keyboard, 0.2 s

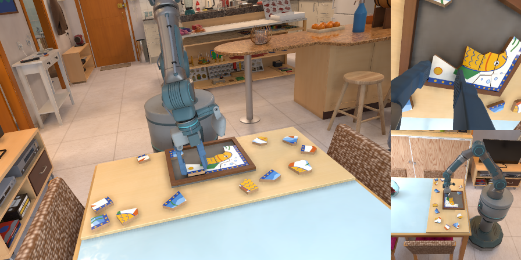R -35 500 776, 17 98 4, 96 -17 20, 52. Base. Camera 1295, -5 43 90, 99 11 0

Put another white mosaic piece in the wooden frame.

> d1 f4 s1 x5
